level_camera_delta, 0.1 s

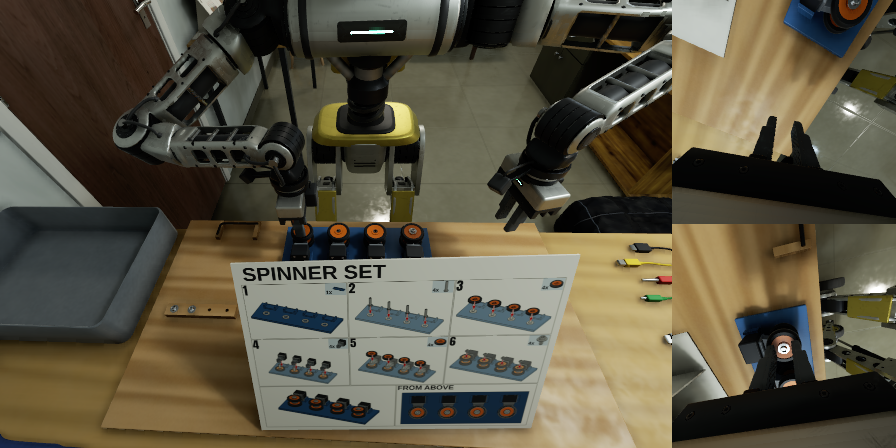R -99 514 405, 1 100 0, 2 0 100, 22. L 311 473 374, -1 100 1, -19 -1 98, 22. Base. Camera 593, -3 78 62, 100 4 0

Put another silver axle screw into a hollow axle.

R499494499500499500500 B500500500
